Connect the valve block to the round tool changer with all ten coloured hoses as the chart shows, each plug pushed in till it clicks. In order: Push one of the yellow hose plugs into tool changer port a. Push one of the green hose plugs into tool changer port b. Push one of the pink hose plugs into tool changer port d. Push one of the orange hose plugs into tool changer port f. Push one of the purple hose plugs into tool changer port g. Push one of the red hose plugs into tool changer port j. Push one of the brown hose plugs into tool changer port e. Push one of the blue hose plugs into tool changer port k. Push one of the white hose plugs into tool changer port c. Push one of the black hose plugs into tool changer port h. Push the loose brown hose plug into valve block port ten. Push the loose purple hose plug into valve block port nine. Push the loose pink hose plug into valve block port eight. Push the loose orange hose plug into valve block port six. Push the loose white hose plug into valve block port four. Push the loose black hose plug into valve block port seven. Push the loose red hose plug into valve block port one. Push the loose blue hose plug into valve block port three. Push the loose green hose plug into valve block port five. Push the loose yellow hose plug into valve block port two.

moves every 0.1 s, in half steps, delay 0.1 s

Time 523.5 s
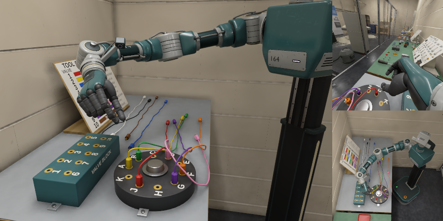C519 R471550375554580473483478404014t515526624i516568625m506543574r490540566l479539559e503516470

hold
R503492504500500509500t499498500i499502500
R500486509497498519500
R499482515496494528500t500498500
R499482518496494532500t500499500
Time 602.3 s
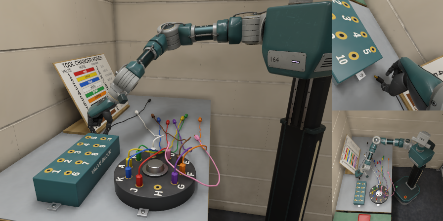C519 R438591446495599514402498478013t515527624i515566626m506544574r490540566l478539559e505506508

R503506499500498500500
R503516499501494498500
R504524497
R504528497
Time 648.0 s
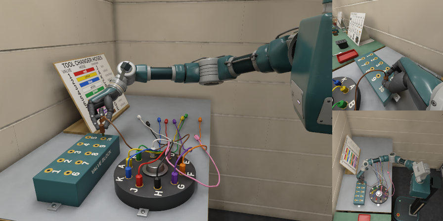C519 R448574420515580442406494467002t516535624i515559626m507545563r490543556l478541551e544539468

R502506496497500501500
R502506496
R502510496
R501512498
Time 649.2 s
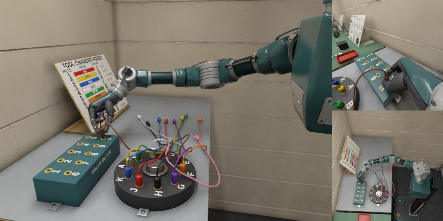C519 R447577420514579440406492467002t517535624i516559626m507545563r490543556l478541551e545542467

R511526501495500513500
R508528502495500513500i507465481
R507530499499500511500
R505534498501500503500t499532484i507464481
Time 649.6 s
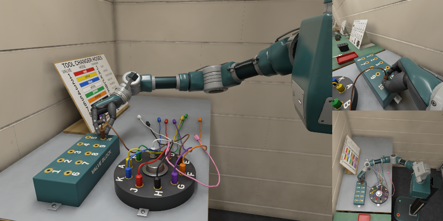C519 R448579420506577436407481468000t518537624i516560626m507545563r490543556l478541551e549547467

R505536498t500531485i507463480
R504532497
hold
hold
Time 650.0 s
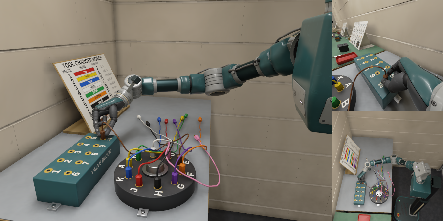C519 R448581421504576436408478468000t521538623i516560626m507545563r490543556l478541551e549549467

hold
R504516497503500499500t499516494i503480493e503498504
R502502496500500500500t499500500i500499500
R502500496t500499500i500501500
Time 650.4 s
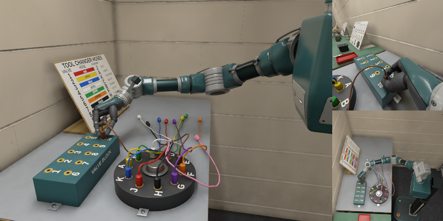C519 R448581421504576436408478468001t521537623i516561627m507545563r490543556l478541551e549548467

R503498499t500501500i500499500
R506478510t500501499i500500499
R509454525502500501500t499500499i500500499
R516436545508502502500t498493500i499506499m500500502r500499502l500499501
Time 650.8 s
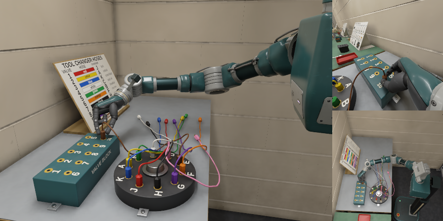C519 R448578423504576435408478468003t522536623i516564627m507545563r490543556l478541551e550547468

R525430555514502503500t496493501i499505499m500498504r500498504l500499503
R533438557522504505500t495494501i499503499m500499508r500499503
R538450552531506506500i500499500m500499504r500499506l501499505e541448545
R542460552537506507500m500500502e547446544
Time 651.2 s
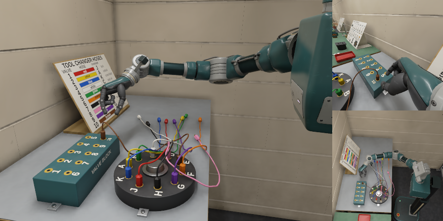C519 R455564437499586449407480468011t517529624i515567625m507544569r490541560l478540554e559536479

R546466554537506507500t499499500m500500502r500500504l500500503
R551474557538506505500m499501503r500500502l500500502
R555482557538506505500t499500500m499501503r500500502
R558488557537506504500m500500502l501500501
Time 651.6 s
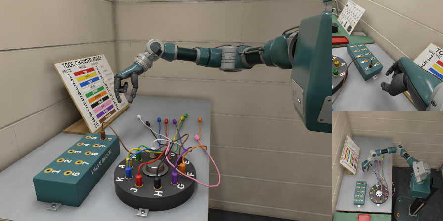C519 R465559451493597476406485468012t516528624i515566626m506544572r490541565l478540558e571527487

R560492558537506504500m500500502l501500501
R562498558538506505500
R562502558538506505500m500500501
R561508556537506504500
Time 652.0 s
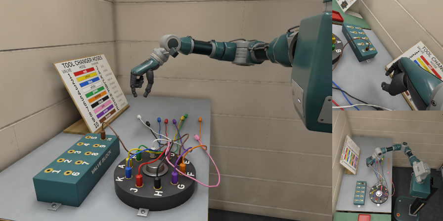C519 R477558464489599501405490469011t515528624i515566626m506544573r490541566l479539559e582523491

R562516554537506504500
R561522551538506502500
R559524550538506502500
R557530547539506503500
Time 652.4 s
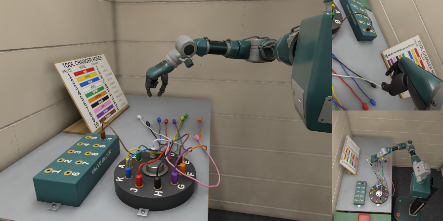C519 R490562478487595529404495472011t515528624i515566626m506544574r490541566l479539559e597520493

R554536543539508503500
R550540538538508502500
R546542536538506502500
R540548531538506502500
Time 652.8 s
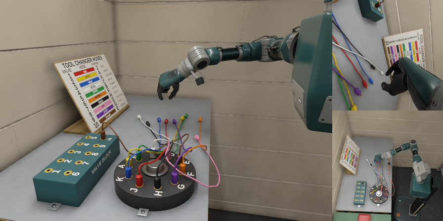C519 R501569489487582555403500477011t515528624i515566626m506544574r490541566l479539559e608519492

R536552526538506502500
R528556520538506502500
R522558514536506501500
R514554508525504500500
